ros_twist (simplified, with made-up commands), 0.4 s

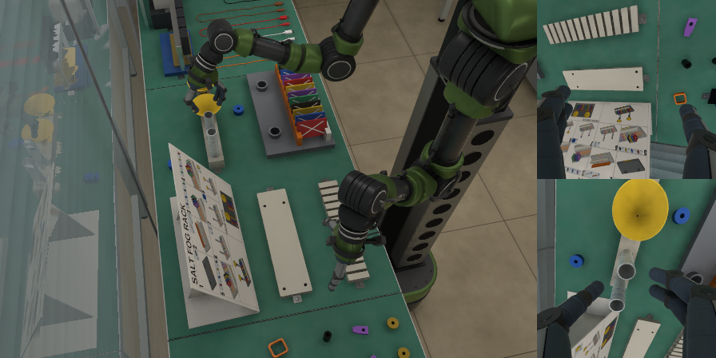R 565 -250 199, 0 0 -100, -95 -31 0, 54, tips 0 -36 145, 12 35 146, -12 35 147. L 366 339 263, 11 -26 -96, 24 94 -23, 126, tips 0 75 145, 12 -74 147, -12 -74 147. Base. Camera 622 785 1299, -13 -55 -83, -97 24 0

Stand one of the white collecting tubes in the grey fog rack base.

right_twist: {linear: {x: 0.006, y: 0.002, z: -0.105}, angular: {x: 0.00, y: 0.02, z: 0.00}}
right_gripper: {position: 0.054}
right_thumb: {thumb_x: 0.000, thumb_y: 0.000, thumb_z: 0.000}
right_index: {index_x: 0.000, index_y: 0.000, index_z: 0.000}
right_middle: {middle_x: 0.000, middle_y: 0.000, middle_z: 0.000}
left_twist: {linear: {x: 0.000, y: 0.000, z: 0.000}, angular: {x: 0.00, y: 0.00, z: 0.00}}
left_gripper: {position: 0.126}
left_thumb: {thumb_x: 0.000, thumb_y: 0.000, thumb_z: 0.000}
left_index: {index_x: 0.000, index_y: 0.000, index_z: 0.000}
left_middle: {middle_x: 0.000, middle_y: 0.000, middle_z: 0.000}
cmd_vel: {linear: {x: 0.000, y: 0.000}, angular: {z: 0.000}}
